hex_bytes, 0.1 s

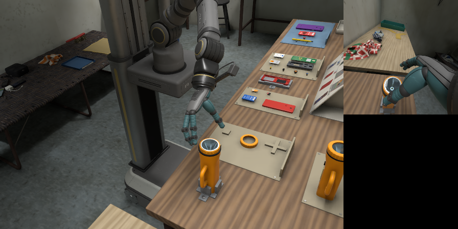R 52 472 559, 31 85 -43, -81 0 -58, 81, tips 13 -9 104, 20 88 105, 5 88 106. Camera 1460, -5 59 81, 100 8 0

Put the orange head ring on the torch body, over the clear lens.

7C971B7DE82D79278C1838008008007FF7E2806800800800
